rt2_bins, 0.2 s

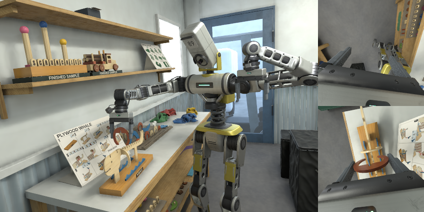R 619 -176 231, 19 8 -98, 42 -91 1, 93. L 249 328 390, 0 0 -100, 0 -100 0, 110. Base. Camera 1206 692 553, -70 -69 -18, -69 72 -9

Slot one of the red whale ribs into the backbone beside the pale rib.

0 128 127 126 128 128 128 63 128 128 128 128 128 128 0 128 128 128
